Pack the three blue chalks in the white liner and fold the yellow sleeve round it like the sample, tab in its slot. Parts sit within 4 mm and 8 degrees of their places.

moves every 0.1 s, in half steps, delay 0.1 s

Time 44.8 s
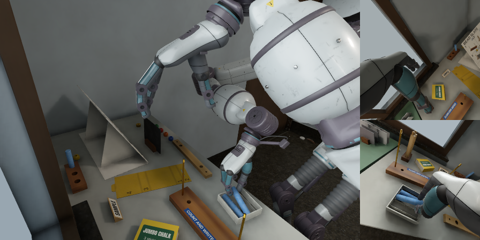C528 R549640392505600492411501455009t522536653i524575654m509555579e532584519 L500548361500600500597500523119t522514652i530370654m506370654e592567310

R528464494503496473500t499491500i498512500m500497505
R534476502502496472500t499490500i498513500m500499509
R534490510503496473500i499509500
R523508508503498483500t500497500m500501508
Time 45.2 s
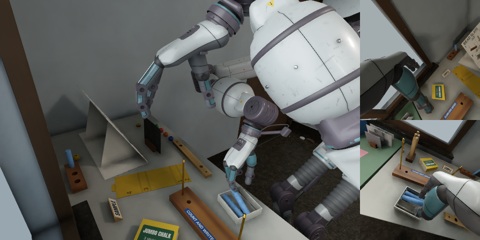C528 R555633391521598494413515454022t521528653i522586654m509553584e531581518 L500548360500600500597500523119t522514652i530370654m506370654e592567310

R507520502
R500530500m500500504
R500534500
R500536500e505514504
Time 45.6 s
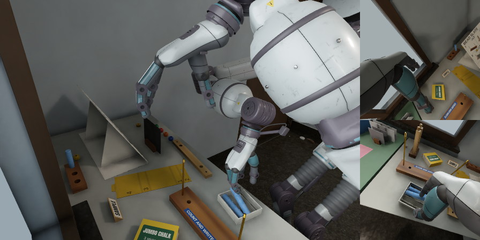C528 R558636392528596495415522453028t521525653i522591654m509554592e532584519 L500548361500600500597500523119t522514652i530370654m506370654e592567310

R500536500e505512504
R500528500
R500520500
hold
